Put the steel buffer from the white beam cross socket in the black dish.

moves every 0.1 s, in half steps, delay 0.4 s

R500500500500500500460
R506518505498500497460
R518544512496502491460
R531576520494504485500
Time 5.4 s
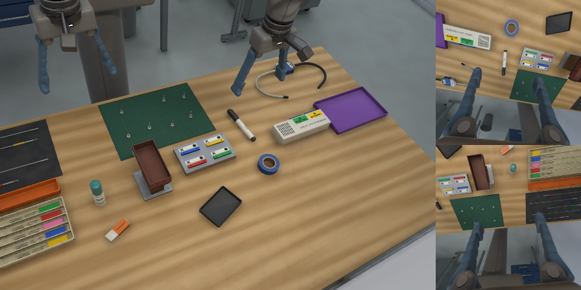C553 R441636388500600500414500448124e362585365 L543653416500600500414500448124e573603493

R542598525493504480500
R549612524491504477460
R549616522490504475460e511596495
R552618515492506474460
R553618509492506474460
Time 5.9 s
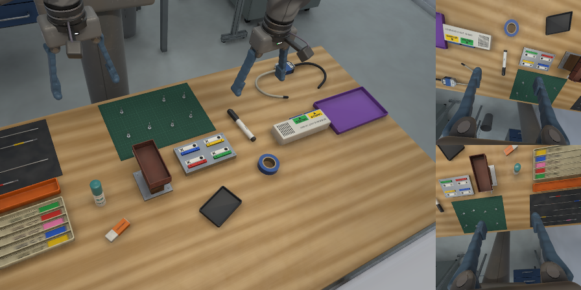C553 R445646390507600497414504450085e363593364 L543653416500600500414500448124e573603493

R552614500492506474460
R549608493491504477477
R541590486492504481500
R531568481492502486500
R520544483496502491500
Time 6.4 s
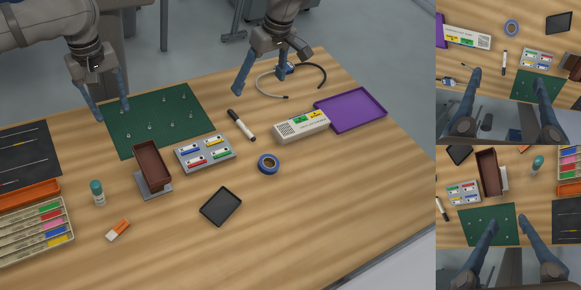C553 R455669393521597491413515452037e365609363 L543653416500600500414500448124e573603493

R512526486
R508516490
hold
hold
R502502499
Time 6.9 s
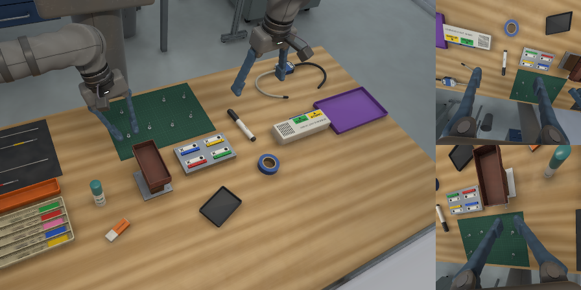C553 R462685390532594486414522454026e365623365 L543653416500600500414500448124e573603493

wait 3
R504506492
R509512484
R514518478e502516503
R514518478
R513514481
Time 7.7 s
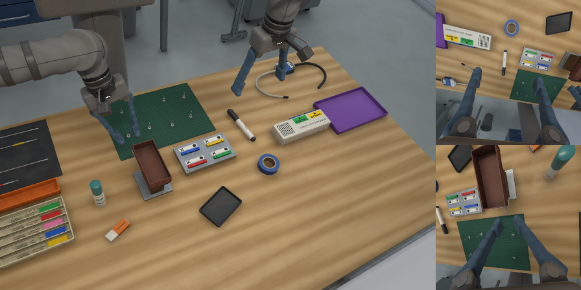C553 R463686389532594486414522454026e365623365 L543653416500600500414500448124e573603493

R510510486
R506506491
hold
hold
R500500500500500500474
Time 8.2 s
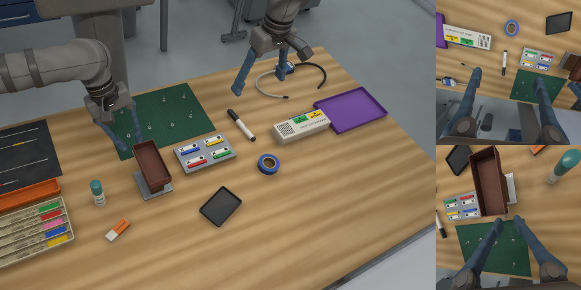C553 R465689386532594486414522454026e366626366 L543653416500600500414500448124e573603493

hold
hold
hold
hold
hold
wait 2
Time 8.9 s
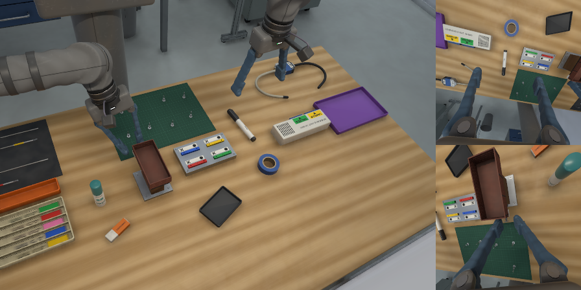C553 R466690384532594486414522454025e366626366 L543653416500600500414500448124e573603493

R495500506
R490500514
R486500525
R483494529
R486474529503504500500
R493446525506508498500
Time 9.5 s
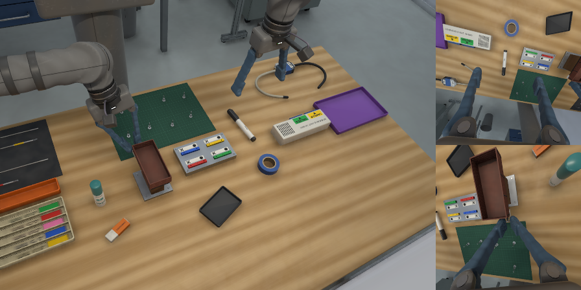C553 R467690385532594486414523453008e367626366 L543653416500600500414500448124e573603493

R513416508513518498500
R536400492520526498500
R561402472525532497500e550468492
R582416457527534496500e563480495
R599438443527536496500e575492499
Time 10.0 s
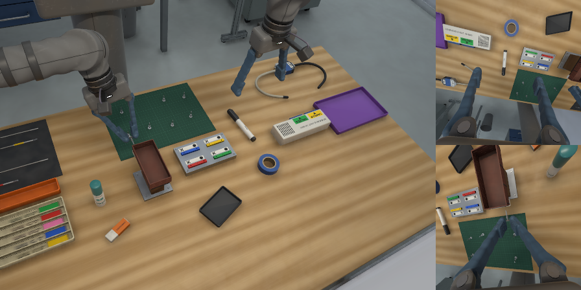C553 R464682390532594487413525458008e367623365 L543653416500600500414500448124e573603493

R609458436527536496500e584500505
R614478432525538494500
R617494433525538494500
R617512433525538494500
R617526433525536494500
